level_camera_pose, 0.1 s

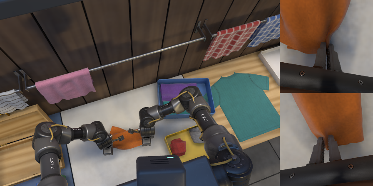R 35 1256 264, -3 100 -5, -8 5 100, 11. L -168 1268 221, 5 100 1, 9 1 -100, 5. Camera 1284, 0 91 42, 100 0 0
R509814316497600495492505600011 L458817305505600501509501400005

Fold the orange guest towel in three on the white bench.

R509814316497600494491506599005 L458817305505600500509500400004
